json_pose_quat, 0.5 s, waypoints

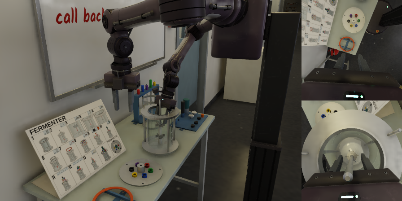R 392 -28 157, 15 32 -94, 91 -42 0, 57. L 361 380 382, 0 0 -100, -98 -18 0, 40. Base. Camera -51 1050 691, 39 -85 -34, -91 -41 -2
{"right": {"position": [0.392, -0.028, 0.157], "rotation": [0.094, -0.828, -0.531, -0.152], "gripper": 0.057}, "left": {"position": [0.361, 0.380, 0.382], "rotation": [0.001, 0.767, -0.642, 0.001], "gripper": 0.040}, "base": [0.000, 0.000, 0.000]}

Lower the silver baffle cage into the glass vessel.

{"right": {"position": [0.398, -0.033, 0.275], "rotation": [0.093, -0.829, -0.531, -0.149]}, "left": {"position": [0.361, 0.381, 0.382]}}
